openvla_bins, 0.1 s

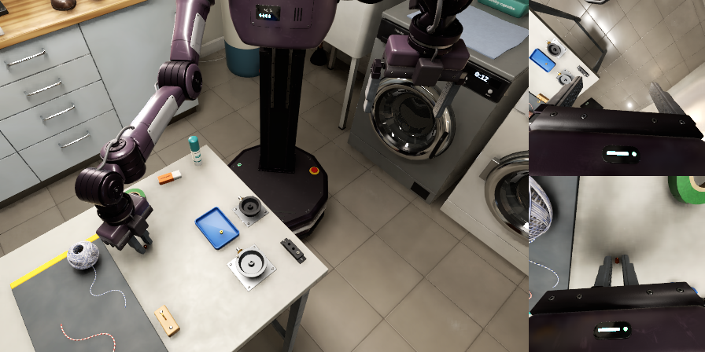R -281 158 821, 14 66 74, 43 -71 56, 16. L 243 -121 617, 0 62 79, 100 8 -6, 110. Camera 763, 0 -62 -79

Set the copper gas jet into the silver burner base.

128 128 128 128 128 128 22 128 128 128 128 128 128 255
